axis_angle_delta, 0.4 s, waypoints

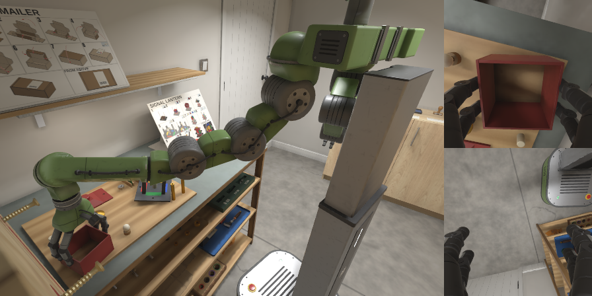R 164 -462 90, 0 0 -100, 0 100 0, 126, tips 18 -74 147, 18 74 147, -18 74 147, -18 -74 147. L 317 745 69, 0 0 -100, -44 90 0, 96, tips 19 57 147, 18 -54 147, -18 -55 147, -18 57 147. Base. Camera -272 745 635, 66 -58 -48, -65 -76 3

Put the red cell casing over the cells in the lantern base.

right position: 0.0 0.0 0.0; rotation: 0.85 -0.53 0.01 0.1; index: 0.0 0.0 0.0; middle: 0.0 0.0 0.0
left position: 0.2 -0.5 1.4; rotation: -0.44 -0.90 0.03 0.1; gripper: 8.1; thumb: 0.0 -1.2 0.1; index: 0.0 2.1 0.0; middle: 0.0 2.2 0.0; ring: 0.0 -2.5 0.0
base: 0.0 0.0 0.0
